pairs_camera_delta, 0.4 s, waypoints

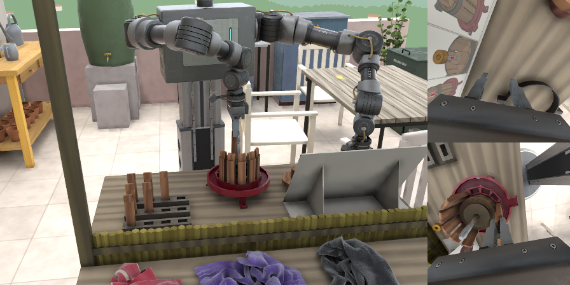R 81 -36 1544, 1 91 40, -12 -40 91, 8. L 537 125 1551, 2 92 40, -34 -37 86, 48. Base. Camera 802, -2 -91 -41

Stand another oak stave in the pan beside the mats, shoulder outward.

R: position x=+0 y=+18 z=+6 rotation rx=+0.4 ry=+0.3 rz=-0.7 grip=-8 | base forward=+0 left=+0 turn_left=+0.0
